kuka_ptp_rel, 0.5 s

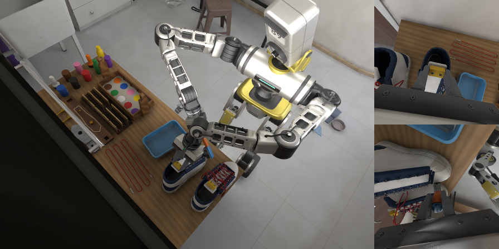R joints 107 60 -119 127 93 -38 132, 382 -112 914, 19 55 -81, -89 -25 -38, 21. L joints 98 -5 -98 63 76 -74 66, 564 -94 962, 45 -5 -89, -11 -99 0, 35. Torso joints 373. Base. Camera 820 93 1859, -41 -27 -87, -62 78 5

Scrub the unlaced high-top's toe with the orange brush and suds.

R: PTP_REL {A1 -2.49, A2 -3.28, A3 -0.31, A4 -0.86, A5 -5.45, A6 2.03, A7 4.94}
R: GRIP(0.0)
L: PTP_REL {A1 0.05, A2 -0.02, A3 -0.01, A4 0.12, A5 -0.03, A6 -0.05, A7 0.13}
L: GRIP(0.2)
